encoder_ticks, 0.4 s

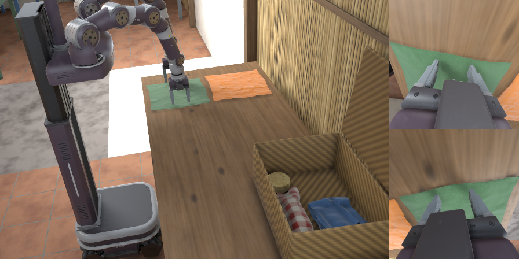R joints -34 78 15 66 0 21 123, 429 56 31, 0 0 -100, -100 0 0, 69. L joints 18 66 32 71 -1 12 72, 424 310 32, -1 0 -100, 100 -1 -1, 71. Torso joints 885. Base. Camera 273 -1733 1011, 10 83 -54, 98 -17 -8
1667,2938,2218,2799,2053,2283,3447,69,2256,2799,2411,2856,2039,2180,2869,71,885,0,0,2048

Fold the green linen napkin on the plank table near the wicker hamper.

1667,2978,2212,2764,2053,2281,3447,69,2258,2842,2404,2821,2039,2177,2866,71,885,0,0,2048
